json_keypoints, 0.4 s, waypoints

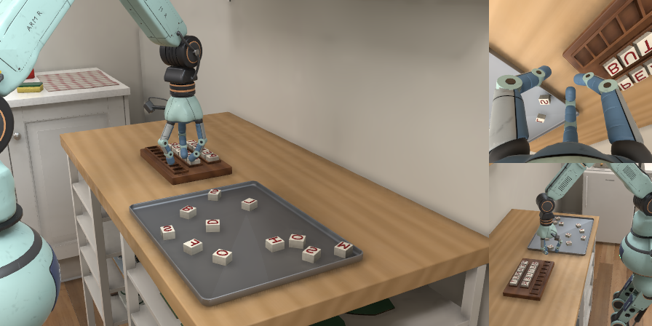R 451 229 957, 0 1 -100, 96 28 0, 32, tips 0 -42 147, 13 7 146, -14 8 147. Base. Camera 1 -952 1377, 43 84 -33, 89 -46 -1
{"arm": {"points": [451.2, 228.3, 1077.1, 425.5, 221.7, 957.2, 475.8, 236.1, 957.1], "thumb": [0.0, -41.9, 146.8], "index": [13.0, 7.2, 146.4], "middle": [-13.5, 8.1, 146.8]}, "base": [0.0, 0.0, 0.000]}

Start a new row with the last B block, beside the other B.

{"arm": {"points": [404.0, 75.3, 1063.6, 379.4, 62.4, 943.9, 425.8, 87.5, 943.3], "thumb": [0.0, -41.7, 146.8], "index": [13.1, 7.7, 146.8], "middle": [-14.2, 8.2, 147.0]}, "base": [-0.2, -0.2, 0.000]}
